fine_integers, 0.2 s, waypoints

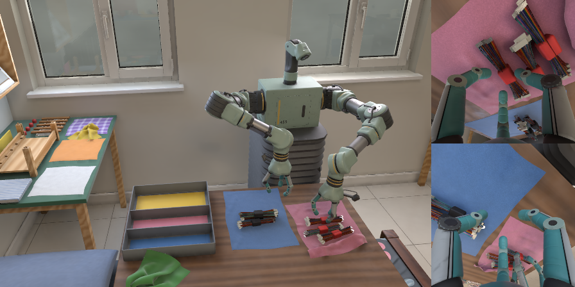R 427 -147 83, 0 0 -100, -4 100 0, 61, tips 0 -39 146, 34 19 146, -33 19 146. L 558 12 33, 0 -10 -99, 100 -1 0, 48, tips 0 32 146, 27 -16 146, -28 -16 146. Base. Camera 1656 -543 973, -88 10 -47, 12 99 -2
42744,-14712,8337,581,-31407,-38,6125,0,-3895,14638,3352,1915,14626,-3319,1916,14619,55761,1231,3313,21760,21625,-1088,4798,0,3153,14643,2748,-1606,14629,-2826,-1627,14641,0,0,0

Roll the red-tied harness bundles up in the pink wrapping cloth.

42750,-14707,8340,581,-31409,-27,6133,0,-3902,14636,3371,1904,14593,-3330,1918,14612,55718,1301,4786,21765,21638,-1091,4762,0,3150,14648,2817,-1604,14648,-2788,-1618,14632,-6,-12,-1
